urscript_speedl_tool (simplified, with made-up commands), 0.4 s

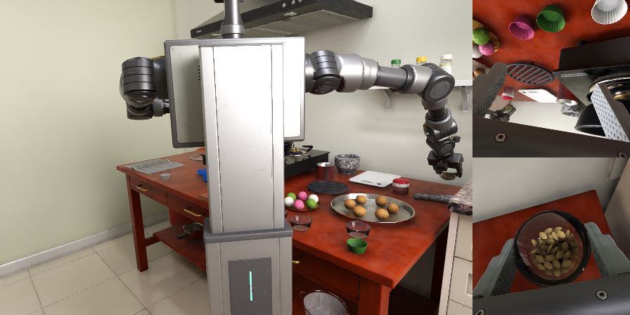R 891 372 1221, 54 71 44, 63 0 -77, 69. L 12 272 1297, 64 77 5, -7 0 100, 92. Base. Camera 451, -1 21 98, 100 4 0

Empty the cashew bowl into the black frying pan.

right: speedl(in_tool([0.004, -0.140, -0.123, -0.12, -0.30, 0.26]), a=5)
right: rq_move(104)
left: speedl(in_tool([0.000, 0.000, 0.000, 0.00, 0.00, 0.00]), a=5)
left: rq_move(43)
set_base([0.000, 0.000, 0.000])
